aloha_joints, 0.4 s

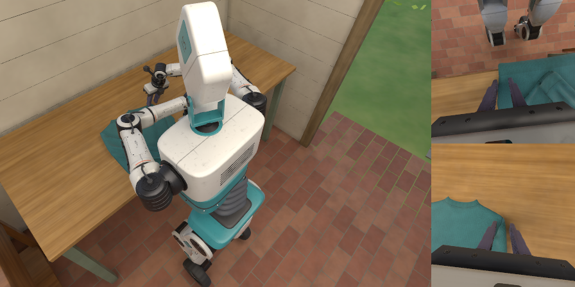R joints 83 31 -95 71 -102 60 -133, 652 -173 42, 35 12 -93, -3 -99 -14, 36. L joints 84 -18 -100 79 -94 85 -84, 317 -150 24, 0 7 -100, 3 100 7, 30. Torso joints 341. Base. Camera -301 388 1053, 39 -46 -79, -74 -67 2
[1.461, -0.308, -1.743, 1.385, -1.642, 1.483, -1.461, 0.24, 1.457, 0.538, -1.653, 1.240, -1.772, 1.056, -2.327, 0.28, 0.341, 0.000, 0.000, 0.000]

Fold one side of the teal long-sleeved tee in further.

[1.452, -0.303, -1.755, 1.388, -1.651, 1.472, -1.461, 0.24, 1.445, 0.488, -1.692, 1.211, -1.831, 1.064, -2.290, 0.28, 0.341, 0.000, 0.000, 0.000]
